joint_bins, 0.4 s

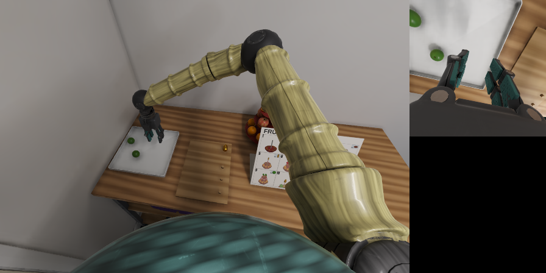R joints 100 10 58 88 103 61 93, 745 105 140, -1 -1 -100, -37 -93 1, 46. Torso joints 778. Base. Head -13 50. Camera 126 -17 822, 63 -14 -76, -22 -98 0

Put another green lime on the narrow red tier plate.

112 91 131 94 130 129 135 105 128 128 128 128 128 128
